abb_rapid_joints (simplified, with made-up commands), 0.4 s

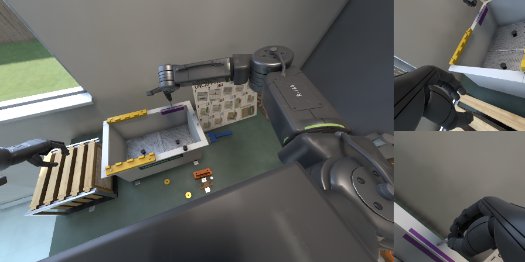R joints 89 25 -102 91 49 -67 79, 609 -53 275, 5 -2 -100, 100 -1 5, 9, tips 12 27 104, 20 46 105, 5 51 105, -9 36 47, -18 35 43. L joints 67 95 -77 119 95 -44 -14, 423 359 296, 0 0 -100, -82 57 0, 27, tips 12 -20 105, 20 -59 105, 5 -59 105, -8 -34 56, -17 -33 50. Torso joints 785. Base. Head -19 57. Camera 119 -21 715, 51 -18 -84, -33 -94 0
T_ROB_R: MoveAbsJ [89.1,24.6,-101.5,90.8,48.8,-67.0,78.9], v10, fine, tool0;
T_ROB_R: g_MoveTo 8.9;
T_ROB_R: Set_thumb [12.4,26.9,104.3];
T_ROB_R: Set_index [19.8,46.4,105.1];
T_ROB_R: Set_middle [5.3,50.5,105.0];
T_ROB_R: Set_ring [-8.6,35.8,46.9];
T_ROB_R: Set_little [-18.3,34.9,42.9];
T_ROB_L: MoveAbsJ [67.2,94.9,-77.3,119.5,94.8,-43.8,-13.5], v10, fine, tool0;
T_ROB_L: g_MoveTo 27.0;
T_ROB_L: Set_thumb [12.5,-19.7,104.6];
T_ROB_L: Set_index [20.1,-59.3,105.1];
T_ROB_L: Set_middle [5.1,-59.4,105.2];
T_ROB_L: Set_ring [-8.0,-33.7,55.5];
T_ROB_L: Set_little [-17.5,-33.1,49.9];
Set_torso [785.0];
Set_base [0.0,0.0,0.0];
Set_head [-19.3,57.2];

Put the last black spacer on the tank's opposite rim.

T_ROB_R: MoveAbsJ [88.5,24.5,-101.7,90.3,48.3,-66.3,78.6], v20, fine, tool0;
T_ROB_R: g_MoveTo 0.0;
T_ROB_R: Set_thumb [13.7,40.8,99.7];
T_ROB_R: Set_index [18.8,42.4,103.1];
T_ROB_R: Set_middle [4.8,42.0,101.1];
T_ROB_R: Set_ring [-9.0,35.2,47.5];
T_ROB_R: Set_little [-17.7,34.1,43.5];
T_ROB_L: g_MoveTo 27.2;
T_ROB_L: Set_thumb [12.3,-19.8,104.6];
T_ROB_L: Set_index [20.1,-60.0,105.1];
T_ROB_L: Set_middle [4.6,-59.6,105.2];
T_ROB_L: Set_ring [-8.1,-33.8,54.9];
T_ROB_L: Set_little [-17.8,-33.1,49.4];
Set_base [0.0,-0.1,0.0];
